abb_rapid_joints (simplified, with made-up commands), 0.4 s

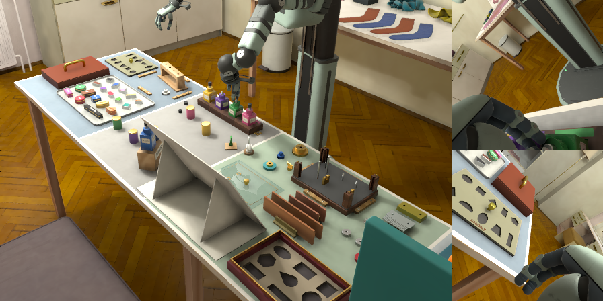R joints 145 50 -25 103 -13 8 -51, 473 -487 116, 9 -2 -100, 99 -8 9, 24, tips 12 21 105, 20 57 106, 5 58 106, -8 34 55. L joints 108 21 -17 67 -63 -59 -100, 463 294 93, 0 0 -100, 55 84 0, 0, tips 7 -35 102, 20 -44 105, 5 -45 105, -9 -36 47. Torso joints 743. Base. Camera 1173 1754 942, -35 -75 -56, -91 42 0
T_ROB_R: MoveAbsJ [144.9,50.0,-24.6,103.2,-12.7,7.9,-51.0], v10, fine, tool0;
T_ROB_R: g_MoveTo 24.2;
T_ROB_R: Set_thumb [12.4,20.9,105.0];
T_ROB_R: Set_index [20.1,57.3,105.8];
T_ROB_R: Set_middle [5.0,58.1,105.7];
T_ROB_R: Set_ring [-8.4,34.0,55.2];
T_ROB_L: MoveAbsJ [108.4,20.6,-16.6,67.3,-62.7,-59.3,-100.2], v10, fine, tool0;
T_ROB_L: g_MoveTo 0.0;
T_ROB_L: Set_thumb [7.4,-35.5,101.9];
T_ROB_L: Set_index [20.1,-44.1,105.2];
T_ROB_L: Set_middle [5.2,-45.3,105.1];
T_ROB_L: Set_ring [-8.7,-36.0,47.1];
Set_torso [742.8];
Set_base [0.0,0.0,0.0];

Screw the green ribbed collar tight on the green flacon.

T_ROB_R: MoveAbsJ [144.7,50.1,-24.5,103.0,-12.7,7.8,-51.0], v10, fine, tool0;
T_ROB_R: g_MoveTo 24.6;
T_ROB_R: Set_thumb [12.5,20.7,105.0];
T_ROB_R: Set_middle [4.9,58.5,105.7];
T_ROB_R: Set_ring [-8.4,33.8,54.9];
T_ROB_L: MoveAbsJ [111.1,20.6,-17.3,68.8,-63.3,-60.4,-99.2], v50, fine, tool0;
T_ROB_L: g_MoveTo 5.8;
T_ROB_L: Set_thumb [12.8,-29.8,104.7];
T_ROB_L: Set_index [19.6,-49.0,105.6];
T_ROB_L: Set_middle [5.0,-49.2,105.3];
T_ROB_L: Set_ring [-8.7,-34.1,53.8];
Set_base [0.0,0.1,0.0];
